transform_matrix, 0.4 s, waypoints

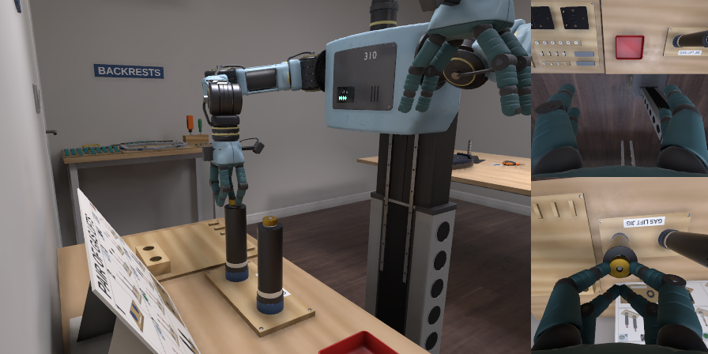R 438 -74 199, 0 0 -100, 5 100 0, 19, tips 18 -17 129, 19 18 130, -19 5 130, -19 -4 130. L 321 372 412, 0 0 -100, 0 -100 0, 112, tips 19 66 131, 19 -66 131, -19 -66 131, -19 66 131. Base. Camera 758 632 416, -50 -84 -21, -86 51 0
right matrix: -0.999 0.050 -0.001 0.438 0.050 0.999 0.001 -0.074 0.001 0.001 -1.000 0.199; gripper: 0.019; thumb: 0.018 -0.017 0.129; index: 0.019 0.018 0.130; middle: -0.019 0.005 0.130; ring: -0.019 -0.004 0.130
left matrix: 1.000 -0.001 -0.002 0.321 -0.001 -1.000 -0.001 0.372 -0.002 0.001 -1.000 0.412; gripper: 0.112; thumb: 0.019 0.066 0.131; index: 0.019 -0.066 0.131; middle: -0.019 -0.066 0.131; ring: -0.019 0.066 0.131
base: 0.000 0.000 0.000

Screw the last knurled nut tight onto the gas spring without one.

right matrix: -0.369 0.930 0.002 0.425 0.930 0.369 0.000 -0.090 -0.001 0.002 -1.000 0.199; gripper: 0.004; thumb: 0.018 0.013 0.112; index: 0.019 -0.026 0.096; middle: -0.019 -0.038 0.089; ring: -0.019 0.038 0.089
left matrix: 1.000 -0.001 -0.002 0.321 -0.001 -1.000 -0.001 0.371 -0.002 0.001 -1.000 0.412
